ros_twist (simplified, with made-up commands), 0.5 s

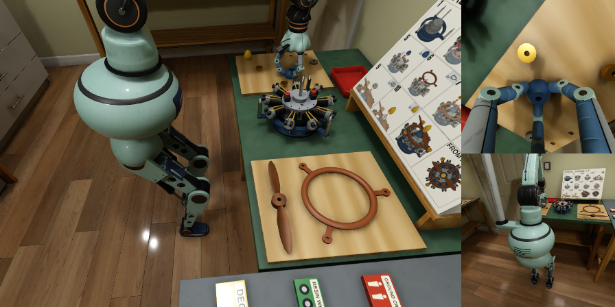R 461 61 832, -1 0 -100, -23 97 0, 35, tips 0 -25 145, 23 13 146, -22 12 146. Base. Camera 194 -765 1342, 3 67 -74, 100 -8 -4

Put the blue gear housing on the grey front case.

twist: {linear: {x: -0.017, y: -0.106, z: 0.142}, angular: {x: 0.00, y: -0.01, z: -0.12}}
gripper: {position: 0.020}
thumb: {thumb_x: 0.000, thumb_y: -0.012, thumb_z: 0.006}
index: {index_x: 0.013, index_y: 0.008, index_z: 0.011}
middle: {middle_x: -0.013, middle_y: 0.008, middle_z: 0.011}
cmd_vel: {linear: {x: 0.000, y: 0.000}, angular: {z: 0.000}}
